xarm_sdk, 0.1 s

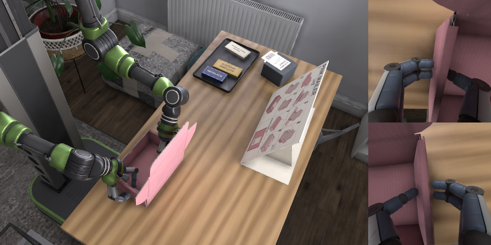R 471 -116 834, 50 -3 -87, -6 -100 0, 25, tips 0 -29 130, 12 13 131, -12 13 131. L 487 129 817, 11 0 -99, -5 -100 0, 5, tips 0 21 129, 12 -1 126, -12 0 127. Base. Camera 850 -451 1900, -28 53 -80, 86 51 3
right.set_servo_cartesian([471.3, -116.1, 834.0, 180.0, -30.0, -3.2])
right.set_gripper_position(165)
right.move_thumb(0.0, -29.1, 129.9)
right.move_index(11.5, 12.5, 130.8)
right.move_middle(-11.5, 12.7, 130.9)
left.set_servo_cartesian([487.3, 128.7, 817.3, -179.9, -6.3, -2.7])
left.set_gripper_position(31)
left.move_thumb(0.0, 21.1, 129.4)
left.move_index(11.5, -0.6, 126.3)
left.move_middle(-11.5, -0.4, 127.2)
base.move(0.0, 0.0, 0.0)

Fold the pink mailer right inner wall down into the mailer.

right.set_servo_cartesian([471.4, -116.3, 834.0, 180.0, -30.0, -3.2])
right.set_gripper_position(126)
right.move_thumb(0.0, -27.8, 129.6)
right.move_index(11.5, 7.4, 130.7)
right.move_middle(-11.5, 7.6, 130.9)
left.set_servo_cartesian([487.4, 129.5, 816.7, -180.0, -6.1, -2.7])
left.set_gripper_position(0)
left.move_thumb(0.0, 4.2, 119.9)
left.move_index(11.5, 6.9, 121.8)
left.move_middle(-11.5, 7.7, 121.2)
